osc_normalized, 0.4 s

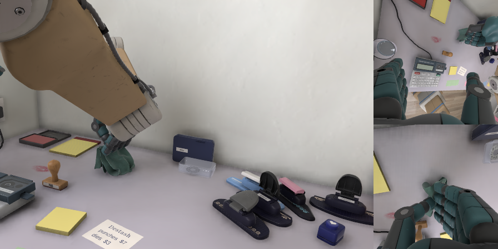R 575 -479 91, -6 -4 -100, -79 -61 7, 0, tips 0 -14 179, 43 7 183, 14 7 183, -14 7 183, -43 6 183. L 598 -119 270, -15 -40 -91, -40 -81 42, 156, tips 0 97 180, 43 -93 183, 14 -93 183, -14 -93 183, -43 -93 183. Camera -293 -282 426, 86 -43 -29, -43 -90 7

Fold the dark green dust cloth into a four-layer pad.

[0.099, 0.085, -0.043, 0.000, 0.000, 0.000, 1.00, 0.000, 0.000, 0.000, 0.000, 0.000, 0.000, 0.000, 0.000, 0.000, 0.000, 0.000, 0.000, 0.000, 0.000, 0.000, 0.000, -0.001, 0.000, 0.000, 0.000, 0.000, -1.00, 0.000, 0.000, 0.000, 0.000, 0.000, 0.000, 0.000, 0.000, 0.000, 0.000, 0.000, 0.000, 0.000, 0.000, 0.000]
